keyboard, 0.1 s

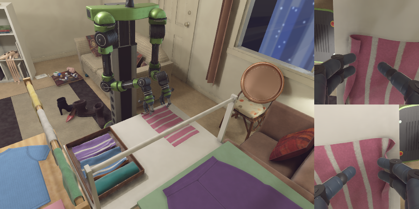R -19 947 1185, 0 100 0, -54 0 84, 34, tips 0 -26 146, 12 25 147, -12 25 147. L 109 947 1283, 0 100 0, 61 0 -79, 34, tips 0 26 146, 12 -25 147, -12 -25 147. Base. Camera 1004, 3 59 80, 100 -5 0

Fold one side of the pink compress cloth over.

R> d8 r1 s11 L> d8 s11
